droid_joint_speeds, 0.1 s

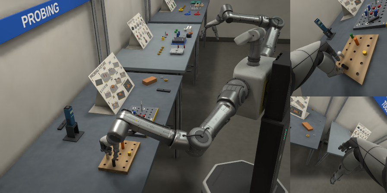R joints 9 110 18 122 99 -72 41, 508 -442 298, 0 0 -100, 100 0 0, 104, tips 9 -10 133, 25 112 135, 7 113 135, -11 113 131. L joints -7 81 32 76 96 -81 -36, 437 783 89, 0 0 -100, -96 27 0, 15, tips 15 -29 134, 16 -72 135, 7 -47 80, -11 -44 71. Torso joints 585. Base. Camera -357 1549 1000, 53 -70 -48, -81 -58 -5

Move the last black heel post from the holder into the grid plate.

[0.00, 0.00, 0.00, 0.00, 0.00, 0.00, 0.00, 0.00, 0.000, 0.000, 0.000, 0.000, 0.000, 0.000, 0.000, 0.000, 0.000, 0.000, 0.000, 0.000, -0.01, -0.01, 0.00, 0.00, -0.01, 0.01, -0.01, 0.86, 0.000, 0.000, 0.000, 0.000, 0.000, 0.000, 0.000, 0.000, 0.000, 0.000, 0.000, 0.000, 0.000, 0.000, 0.000, 0.00]
